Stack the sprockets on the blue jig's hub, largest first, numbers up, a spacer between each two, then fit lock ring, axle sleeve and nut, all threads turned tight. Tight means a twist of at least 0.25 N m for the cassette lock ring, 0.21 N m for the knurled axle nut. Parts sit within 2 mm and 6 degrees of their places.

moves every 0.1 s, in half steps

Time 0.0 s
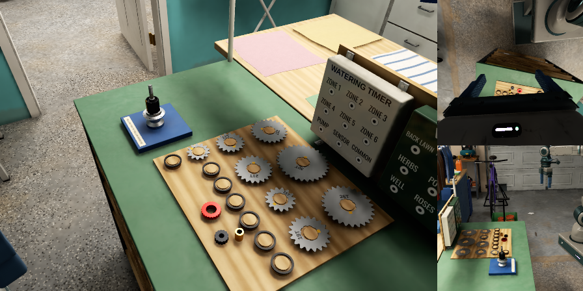C542 R448557288500600501428500569110e361501296

hold
B504500494
B516500481
B531499461
B544498444
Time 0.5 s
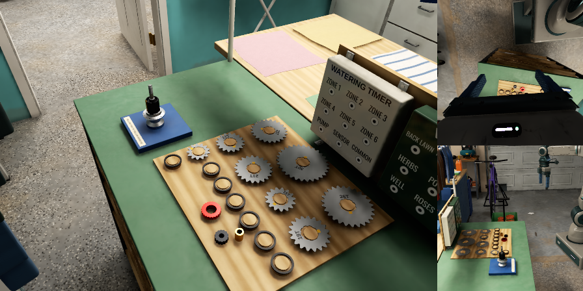C542 R453557288501600501433500574110e365501300

B551497433
R501500497 B553497433
B548497439
B538498452
B524499470
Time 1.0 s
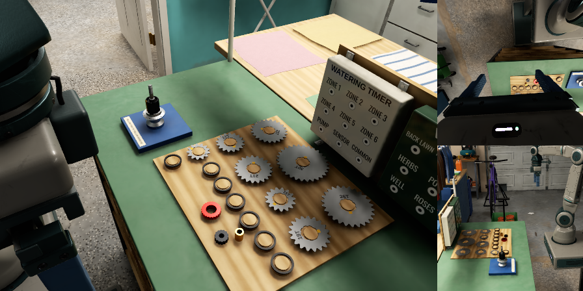C542 R467557285500600500450500586110e384501316

hold
hold
R498500501
R501500502
hold
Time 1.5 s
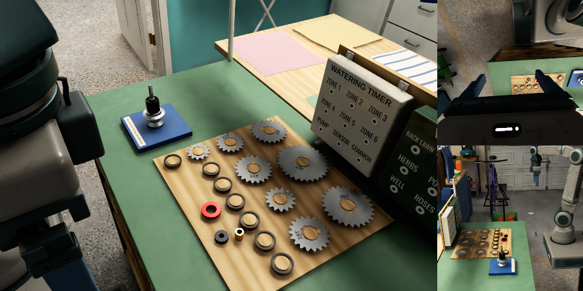C542 R467557285501600500450500587110e386501317

hold
hold
R500500500
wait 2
R509504516498494501460
R519510535495486504460
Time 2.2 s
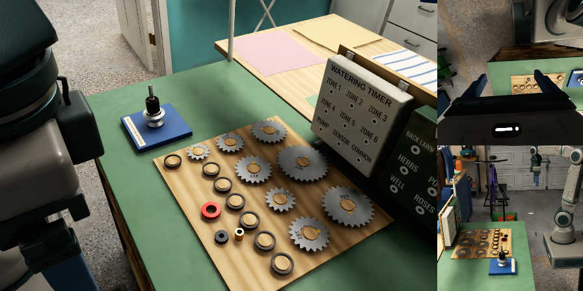C542 R467557285501600500450500587105e386501317

R535518566491472508460
R546526587488458512460
R555530605485446515477
R560534611483436516500
R561534613481428517500
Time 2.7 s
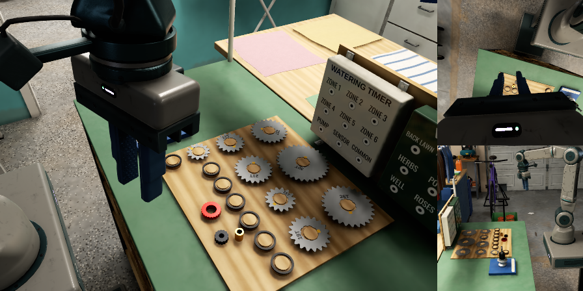C542 R480563307492599487420502561026e397499320

R559534612480424519500
R557534608480422519500
R557536602480422519500
R553534595480422519500
R552532591478422520500
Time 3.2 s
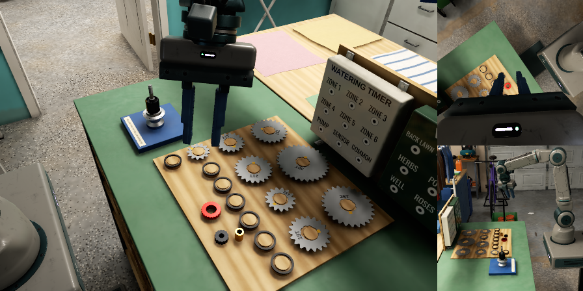C542 R494572334492593463400491497026e416500332

R552534591478422520500
R551534589480422519500
R550536587480422519500
R550536587478422520500
R551538589476422521500
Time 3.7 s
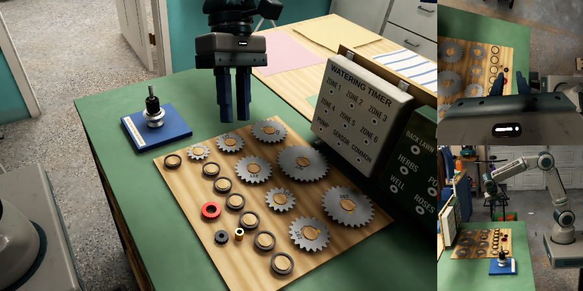C542 R507580356508583445427468439026e431506347

R553540588476422521500
R552544587476422521500
R552548587476422519500
R551554589476422519500
R551560589474422520500
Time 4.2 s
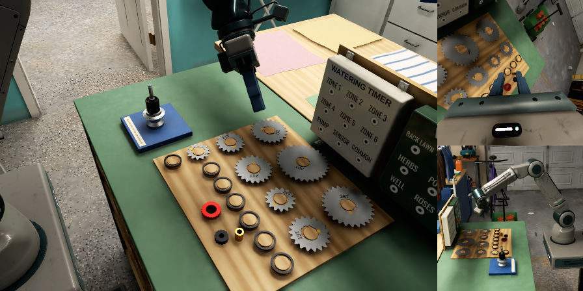C542 R521592379533574442487443419026e441514360

R554570586473422518500
R554584581472424516500
R551598569472426516500
R545606555474432515500
R535602535479444511500
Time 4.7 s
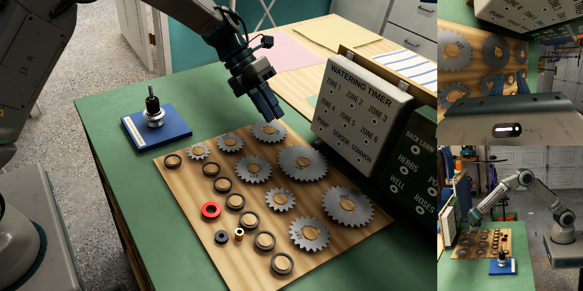C542 R534614398556568453543427447026e451526372

R523588518484456509500
R513570505491472504500
R510556498496484502500
R507544497
R506534498
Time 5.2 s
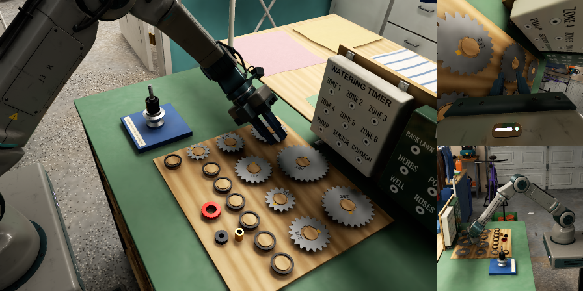C542 R538631401563567461557426465026e456534376

R501520497
R500506500500500500500
R499500498
hold
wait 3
R502502499
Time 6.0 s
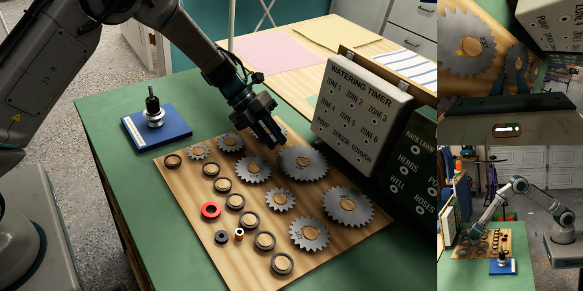C542 R538634400563567461557426465026e457535377

R506504498
R507508497
R506510498
R504512498
R502510499
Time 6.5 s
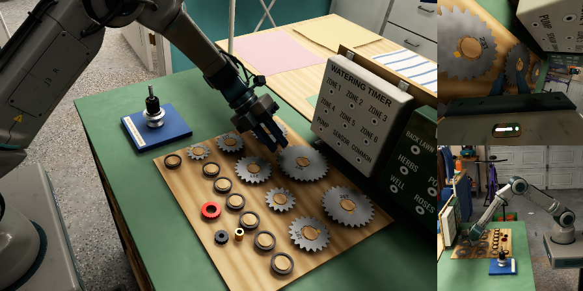C542 R540636400563567461557426465026e458536378

R503512497
R503512497
R505508496
R507504497
R509500496
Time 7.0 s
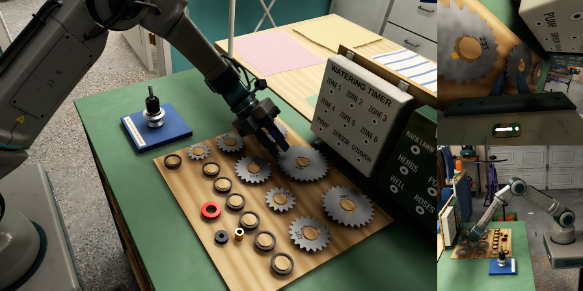C542 R540638399563567461557426465026e459538378

R510500493499500498500
R510498493496500495500
R508498494495500493500
R509498496494500492500
R510498493493500490500
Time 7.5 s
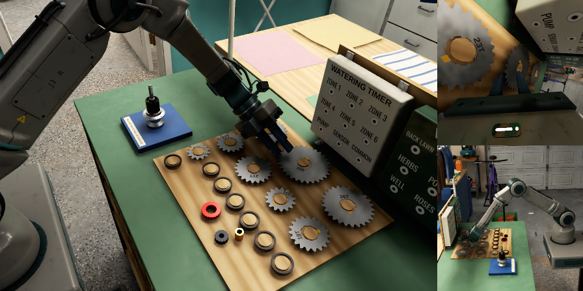C542 R543638398566563459554422467026e459539379

R509498492493500488500
R508498494493500488500
R507500495493500490500
R507500497496500491500
R507498495497500493500
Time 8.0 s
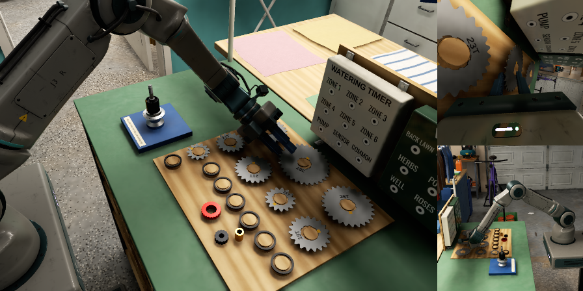C542 R545637397571554456546416471026e458542383

hold
hold
hold
hold
R498502501500500500474
R494502502
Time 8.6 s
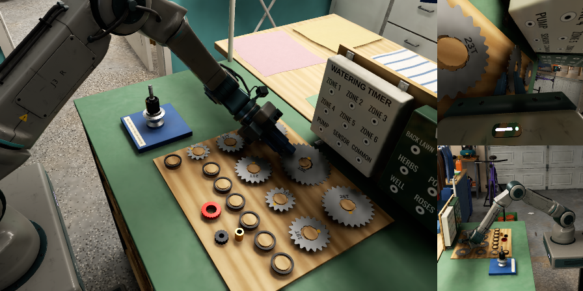C542 R545637396572553455545415472015e458542384

R494502502
R492506506
R493506505501500502500
R493502505501500502500
R493496505497500499500
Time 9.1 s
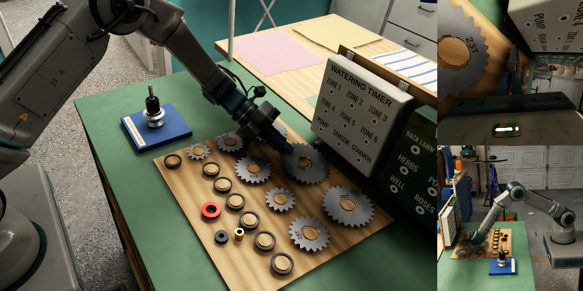C542 R545636397574549454542413474007e457543385

R493490505496500495500
R493484505495498493500
R495478504497500493500
R494470502502502499500
R496462502511506506500
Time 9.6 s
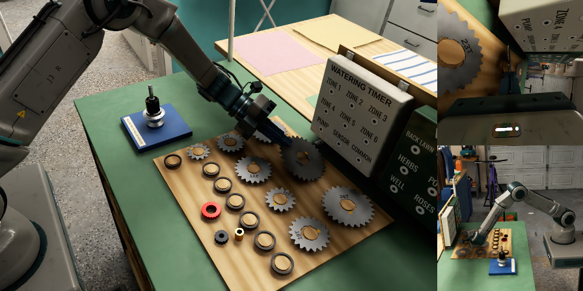C542 R544631398577542452535409478001e454542387

R496444502529514518500
R496428502543526525500
R493424503556536528500
R488434503562542528500
R484442504563546525500
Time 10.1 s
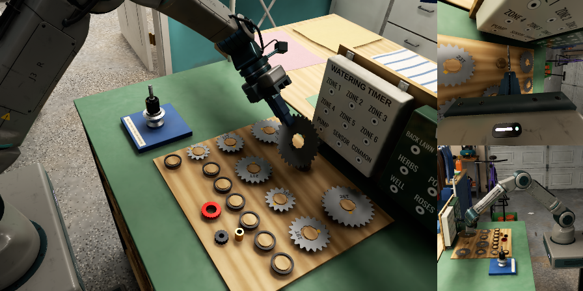C542 R541614398552576461540438433001e455528371

R478448505561550522500
R473454507560554518500
R466458508557558517500
R462462508552564515500
R456466510547568513500
